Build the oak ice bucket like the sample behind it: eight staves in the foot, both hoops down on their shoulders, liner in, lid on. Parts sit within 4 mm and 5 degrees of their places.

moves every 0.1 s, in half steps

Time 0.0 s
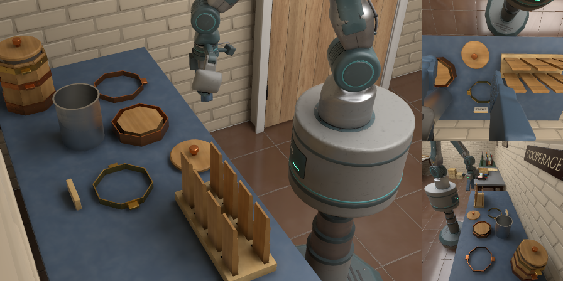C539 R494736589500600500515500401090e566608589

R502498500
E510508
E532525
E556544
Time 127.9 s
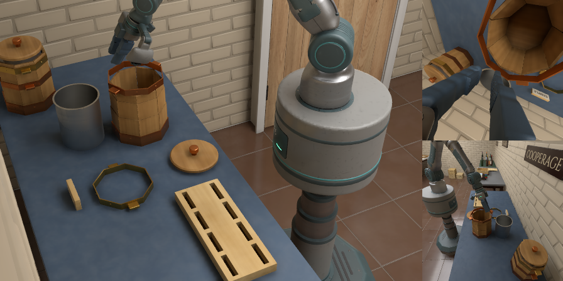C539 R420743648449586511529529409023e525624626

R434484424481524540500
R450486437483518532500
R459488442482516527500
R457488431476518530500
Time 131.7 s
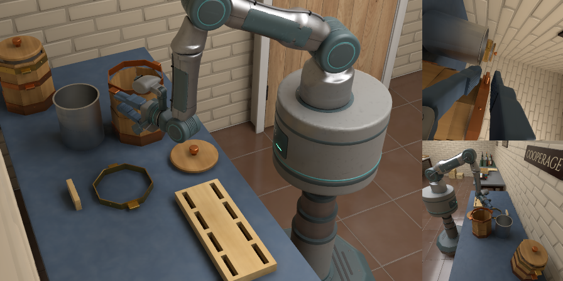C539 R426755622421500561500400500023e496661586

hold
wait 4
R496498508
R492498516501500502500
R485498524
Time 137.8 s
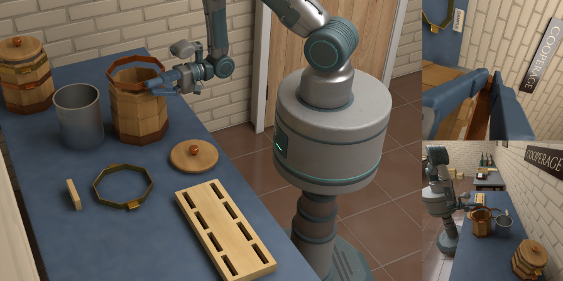C539 R448751627412500453500400500010e507655656

R501496498501500503500 E481513
E452533
E423553
R503496499 E408564
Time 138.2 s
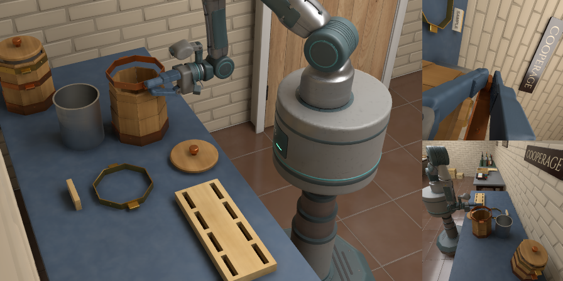C539 R448751627412500453500400501010e507656656

E416558
E444539
hold
hold
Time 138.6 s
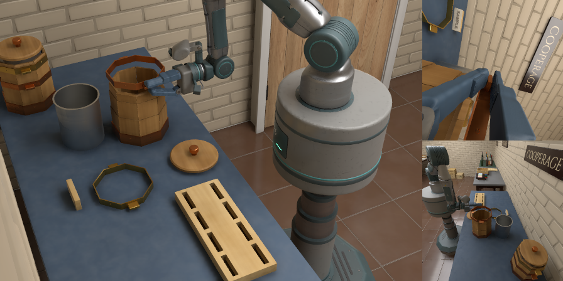C539 R448751627412500453500400501010e507656656

hold
hold
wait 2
R502496496500500504500
R502496494498500504500
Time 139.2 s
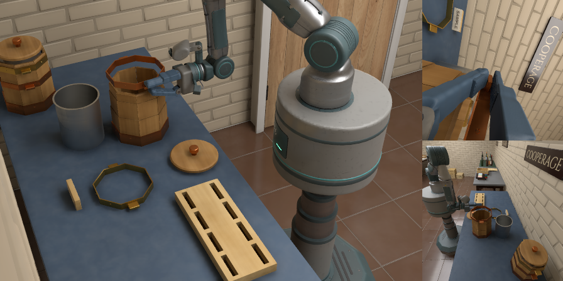C539 R448751627412499453501400501010e507656656

R502498494498500504500
R502502496
R502506498500500502500
R502510498
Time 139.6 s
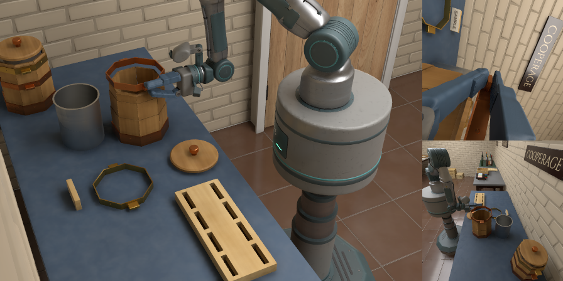C539 R448752627412497453502400504010e505659657

R502514498500500502500
R502518498498500502500
R502518500
R502518500
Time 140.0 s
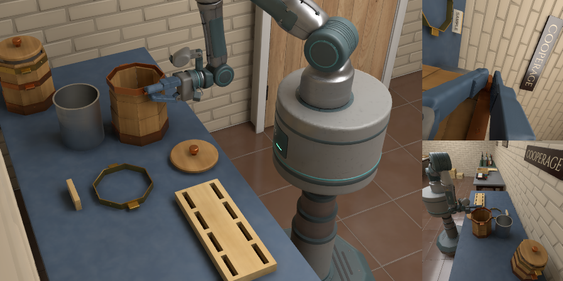C539 R448756627412495453502400506010e503664658

R502512498
R502506498
R502500498502500500500
hold
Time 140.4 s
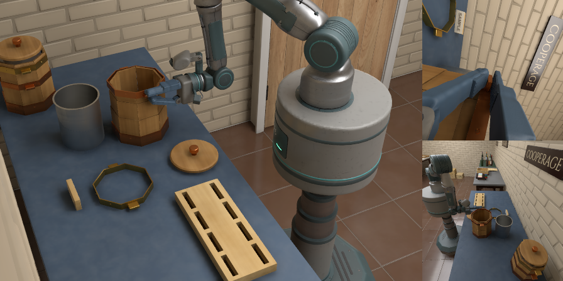C539 R448759627412496453502400506010e502666658

hold
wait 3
R502496496
hold
hold
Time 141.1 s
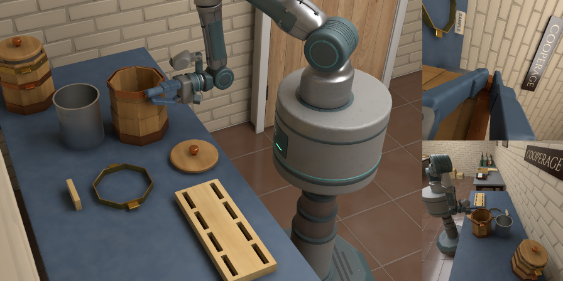C539 R448758626412496453501400506010e502666658

hold
R504500498
R504506498
R504508500
R502506500
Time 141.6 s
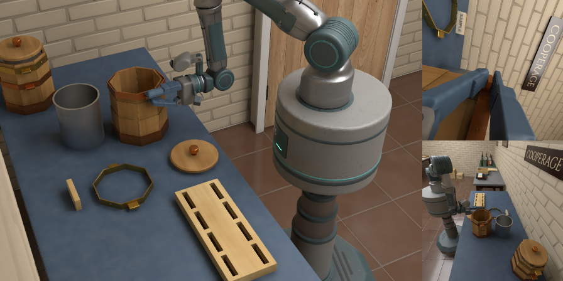C539 R448760626412496453502400506010e502667659

R502504498
R502502496
R502500494
R502500494
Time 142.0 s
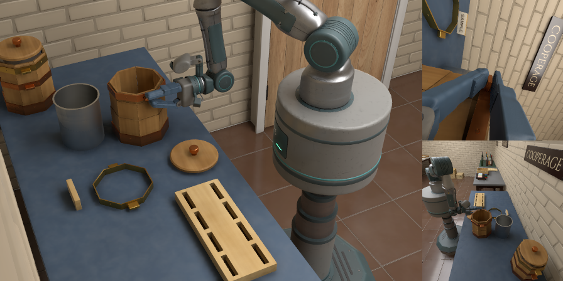C539 R448761626412496453502400506010e501669659

R504504496
R504508498504500502500
R502512498506500502500
R502516496508500502500
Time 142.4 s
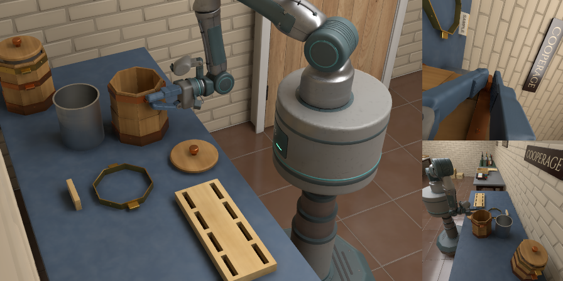C539 R448764626412496453502400504010e500671659

R502510496
R502502498
R502496498502500500500
hold
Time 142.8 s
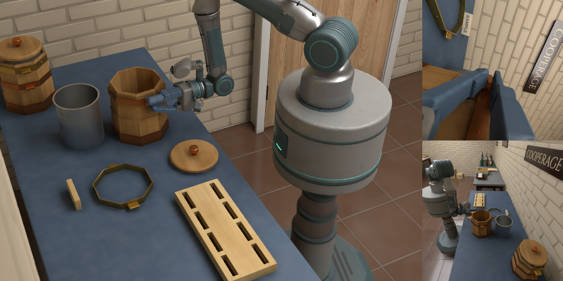C539 R448765626412497453502400502010e500672659

R502496498
R502502500504500502500
R502510500506500500500
R502520500
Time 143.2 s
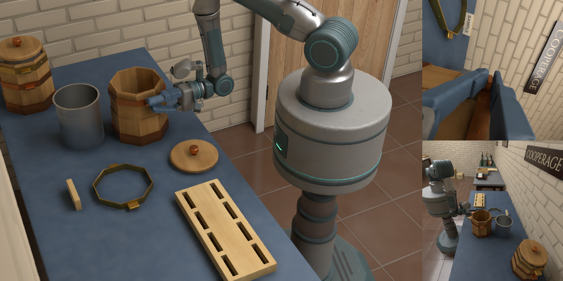C539 R448767626412498453502400501010e500673659

R502528500504500502500
R502534498504500502500
R500534498
R502532498504500500500
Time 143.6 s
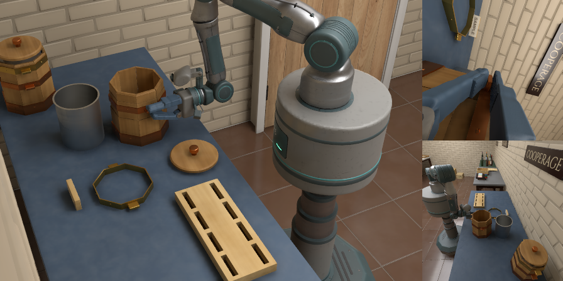C539 R448774626412498452502400500010e498680660

R502526498
R502518498
R502512498504500500500
R502506498
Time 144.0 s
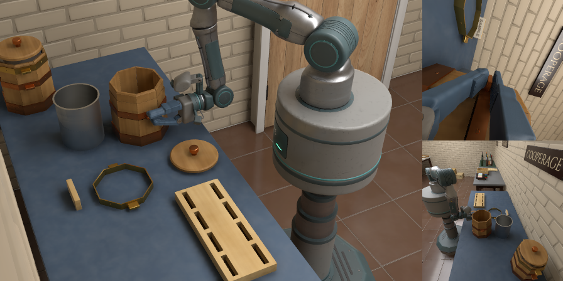C539 R448779626412499452502400499010e497685661

R502502500
hold
hold
hold
R502496498500500500513
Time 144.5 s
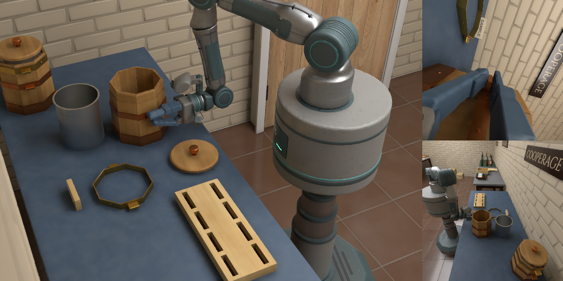C539 R448780626412500452502400498010e497685661

R502494498
hold
hold
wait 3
R504496496
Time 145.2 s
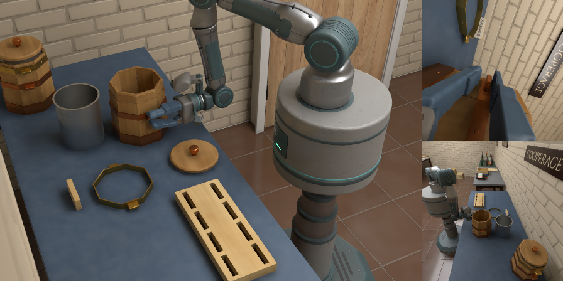C539 R448779626412500452502400498023e497685661

R506496496
R510494493
R515492489502500500500
R517490479504498498500
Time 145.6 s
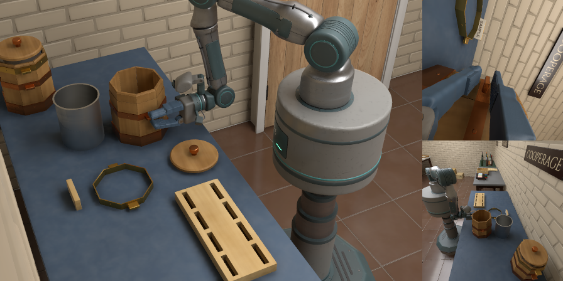C539 R450779625412500452502400497023e497684661

R516488467508496496500
R509488448514492493500
R500492436523490487500
R490502429534490483500
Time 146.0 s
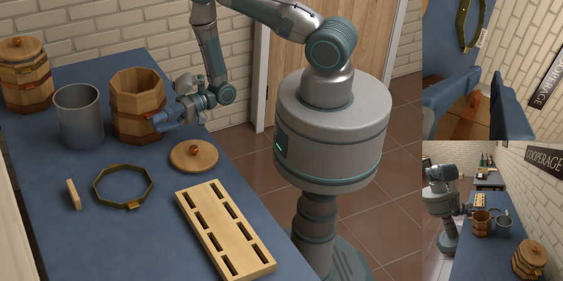C539 R451777615415510449496401487023e495676653

R483510432543492478500
R479514445548496474500
R476516458551502474500
R478516476548508470500
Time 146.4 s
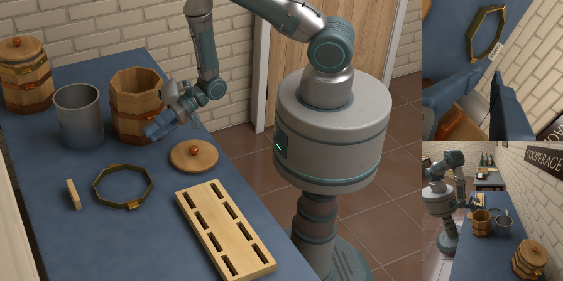C539 R446781603421541455480413455023e496658632

R480514488545514468500
R487510493540518468500
R491508487534518469500
R493508478527516468500
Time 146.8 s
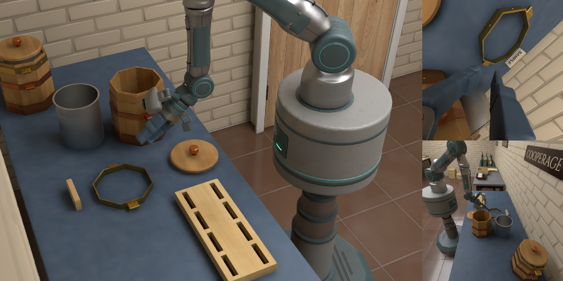C539 R442784601430568479457436436023e502645613

R493510465522512467500
R493510448517502466500
R491512435514494467500
R483510428512488468500
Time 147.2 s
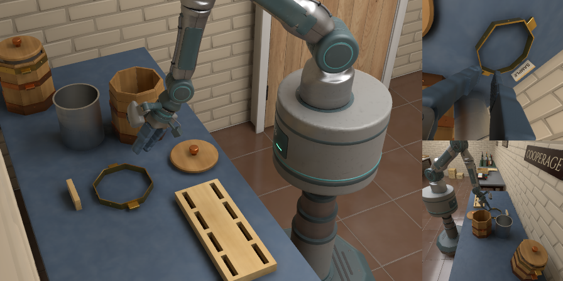C539 R440786590449585491442458430023e506641600

R479512422512482468500
R471512421512476470500
R466512425511476471500
R463512427511476472500
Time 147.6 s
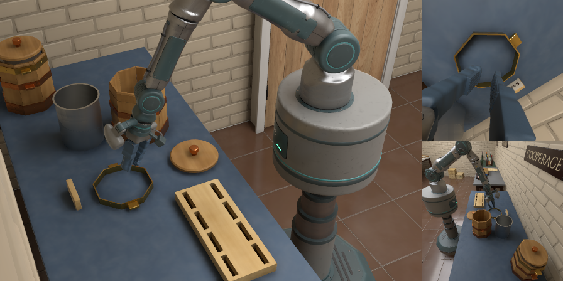C539 R433790574471595493446477419023e503647591

R462510434511476473500
R465510441510478474500
R468512449509480477500
R476514459508482482500
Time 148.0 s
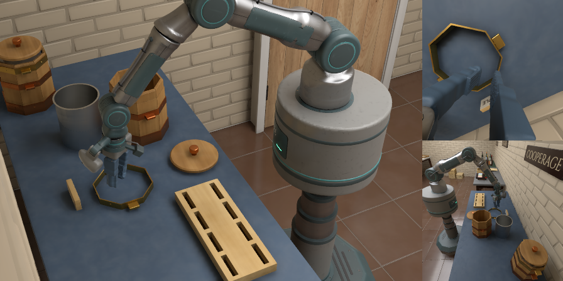C539 R425793561490600497457494410023e497661583

R482516469504486487500
R491514480502492490500
R495512489501496493500
R498508494
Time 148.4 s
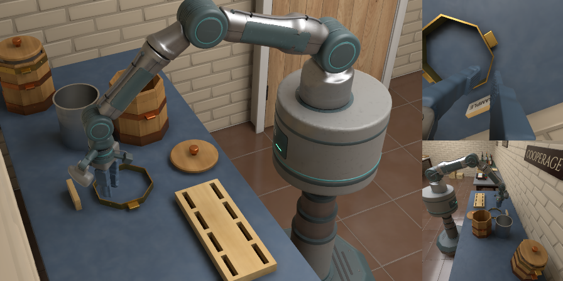C539 R422796555499600500464500407023e494671580

R499504498500498500500
R500500500
R501498502
hold
hold
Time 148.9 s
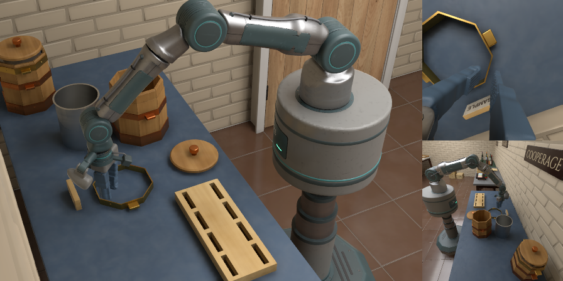C539 R422797555499600500465500406023e493672579

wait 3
R501496504
hold
R501498504
hold
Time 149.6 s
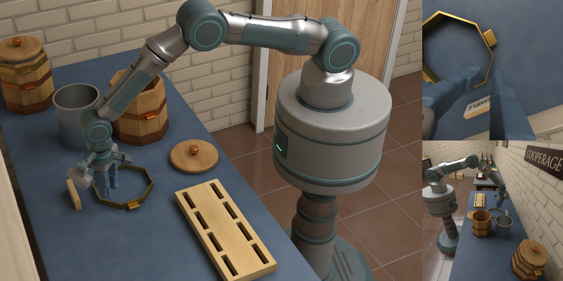C539 R422797555499600500465500406023e493672579

hold
R503510503
R504524505
R505534507499500498500
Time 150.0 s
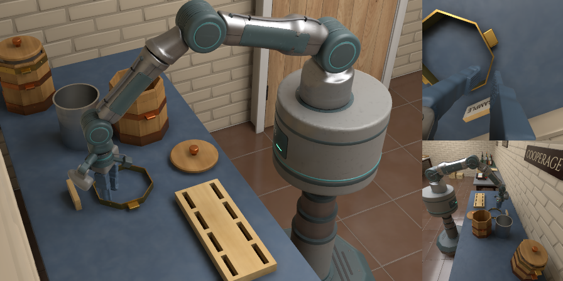C539 R422800556499600500465500406023e493674579

R505536507
R507538506
R506534504
R504524505
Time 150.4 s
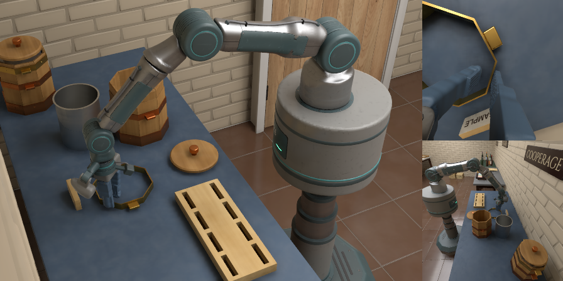C539 R423808557501600500465500406023e491679579

R502514506
R501506504
hold
hold
R503500501500500500477
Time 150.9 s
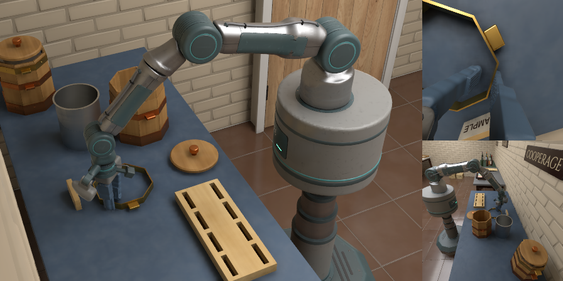C539 R423811557500600500465500406023e490681579

hold
hold
hold
hold
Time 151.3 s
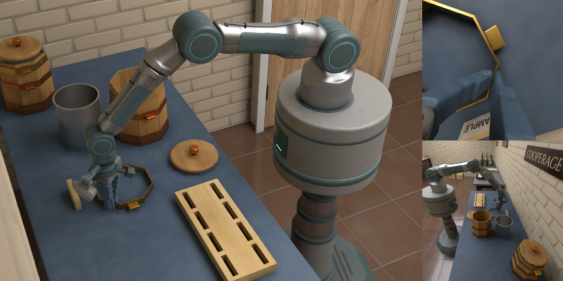C539 R423811557500600500465500406002e490681580

hold
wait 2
R503482501
R503460501
R501430502
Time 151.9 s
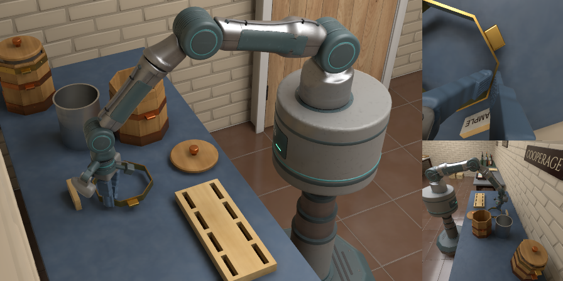C539 R423806557500600499465499406002e491678580

R503408503
R503388507502504499500
R502380512502508499500
R501378519502510499500
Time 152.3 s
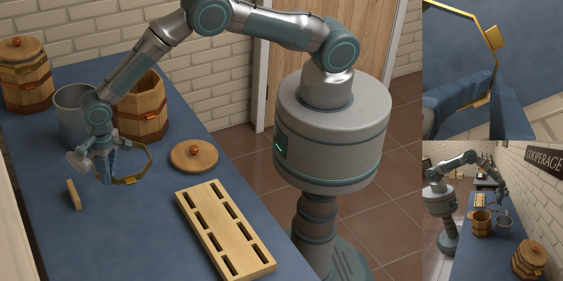C539 R423786558499600500462499408002e496663582

R501384528501510497500
R501394537501510497500
R499406547502510499500
R499422558502510499500
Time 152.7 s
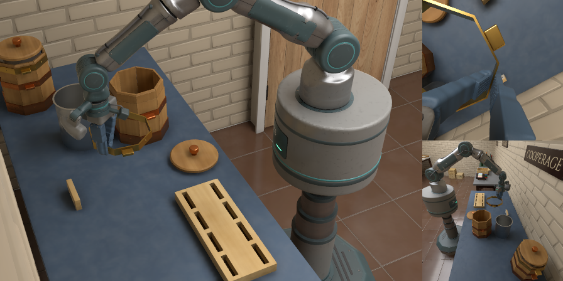C539 R422762567500600500454499411002e502650588

R497438571502510499500
R498450587502510499500
R499454601502510499500
R505462613502512499500
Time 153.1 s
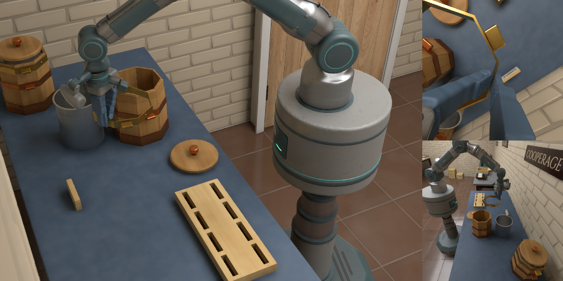C539 R421752586500600499447499415002e505642597

R507474617502512499500
R509484620502512499500
R511494618502512499500
R511496610503510500500
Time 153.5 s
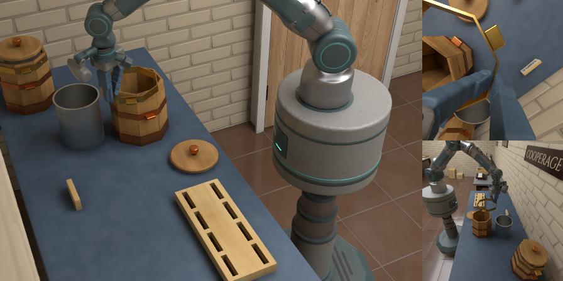C539 R423750608500600499441499419002e508638610

R510498602504510499500
R505500589
R503508574
R501514556502502499500
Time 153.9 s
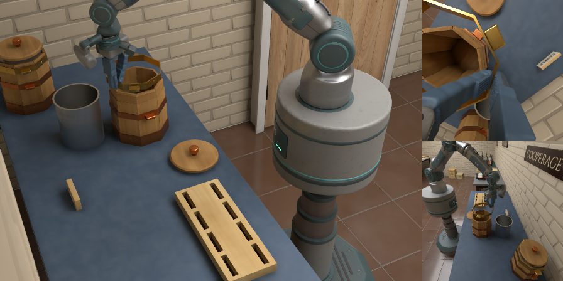C539 R424752629500600499437500422002e508639619

R502518542
R503514526
R504510515
hold
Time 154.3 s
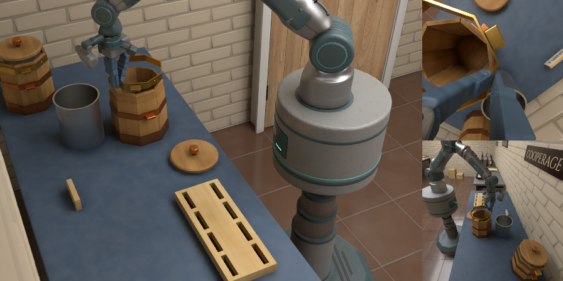C539 R424755634500600499437499423002e506641622

R503498500
hold
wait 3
R505496496
R505496493
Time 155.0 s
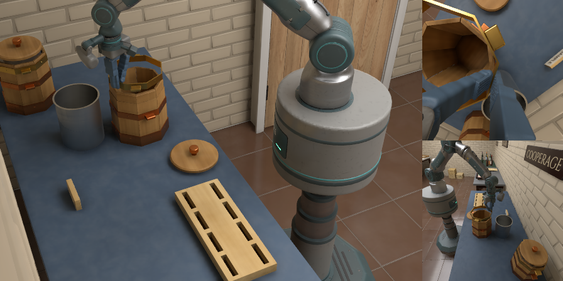C539 R424756634500600499437500423002e506641622

hold
hold
hold
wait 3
R500504500
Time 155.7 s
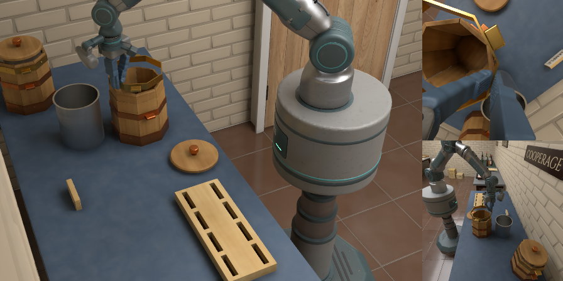C539 R424756634500600500437500423002e506641622

R500514500502498499500
R501516502
R501512502503500500500
R503508500
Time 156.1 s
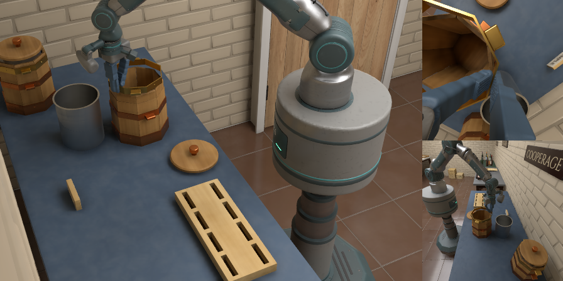C539 R424760634500600500437500422002e504643623

R503504497
R503500497
hold
hold
R502498499500500500514
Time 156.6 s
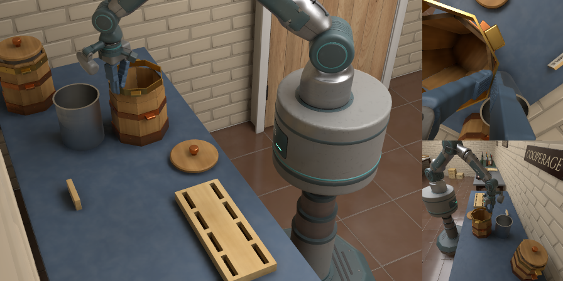C539 R424760634500600500437500422002e504643622

hold
hold
hold
hold
hold
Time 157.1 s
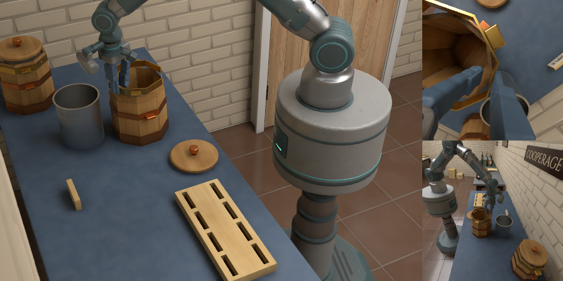C539 R424760634500600500437500422020e504643623

R502494496
R501492494
R499484493
R501474494
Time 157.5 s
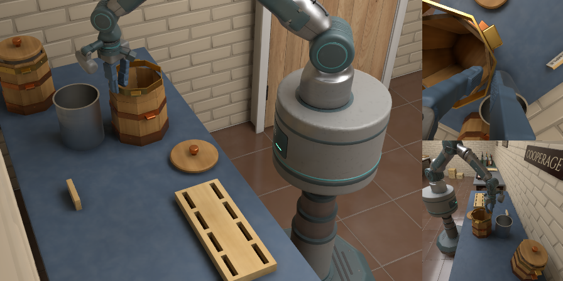C539 R423759633500600500437500422020e504643622

R502460493501502504500
R501452492501502507500
R501448486500506513500
R503454479501508517503
